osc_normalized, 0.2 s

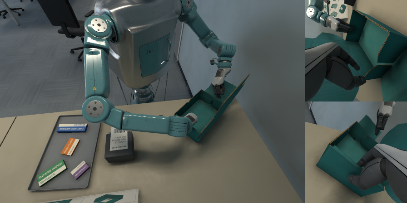R 482 -97 839, 1 11 -99, -1 99 11, 0, tips 16 37 123, 17 57 124, 7 45 61. L 487 157 896, 54 6 -84, -12 99 -1, 11, tips 15 -29 124, 16 -64 125, 7 -45 66. Base. Camera 622 -446 1464, -47 41 -78, 66 75 0

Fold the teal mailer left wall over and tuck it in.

[0.000, 0.000, 0.000, 0.000, 0.000, 0.000, 1.00, 0.000, 0.000, 0.000, 0.000, 0.000, 0.000, 0.000, 0.000, 0.000, -0.069, 0.191, 0.079, -0.056, 0.266, 0.168, 0.33, -0.001, 0.061, -0.005, 0.002, -0.047, -0.002, 0.000, 0.005, 0.017, 0.000, 0.000, 0.000]
